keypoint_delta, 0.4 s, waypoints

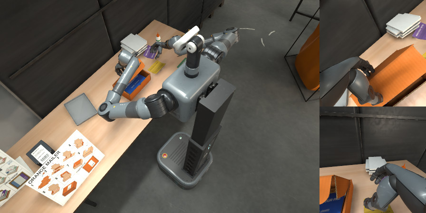R -85 1159 1144, -51 82 -25, -44 1 90, 52, tips 17 13 123, 27 81 125, 6 81 125, -16 81 121. L -275 1151 960, 18 97 -15, 75 -23 -61, 62, tips 17 -8 124, 27 -86 125, 6 -87 125, -16 -83 121. Base. Camera 2237, -3 86 51, 100 4 0

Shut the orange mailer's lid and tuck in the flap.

R500500500502500496498500504t500500500i500500500m500500500r500500500 L505503499485506515510496493t500497500i500504500m500503499r500502500 B500500500
